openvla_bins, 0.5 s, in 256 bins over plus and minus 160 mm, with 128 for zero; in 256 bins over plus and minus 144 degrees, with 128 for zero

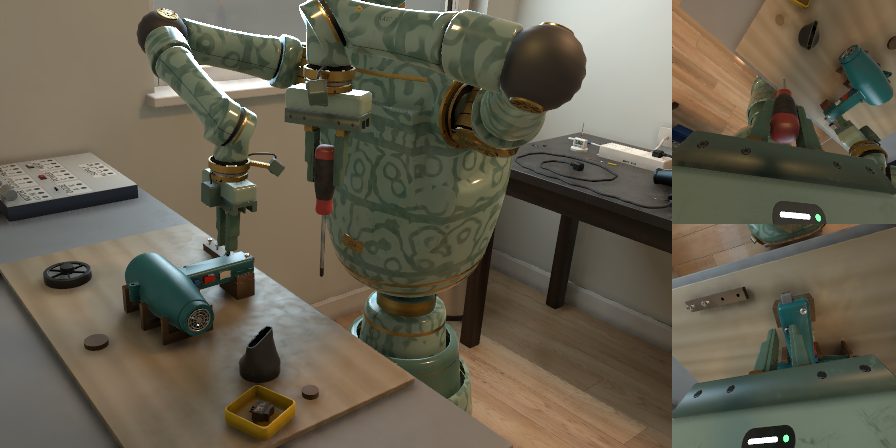R -191 30 1192, -8 92 39, 62 36 -70, 17. L -14 -71 964, -4 93 37, -92 -18 34, 29. Base. Camera 586, 4 -93 -37

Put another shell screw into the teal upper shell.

105 113 203 127 129 127 39 128 128 128 128 128 128 3 128 128 128
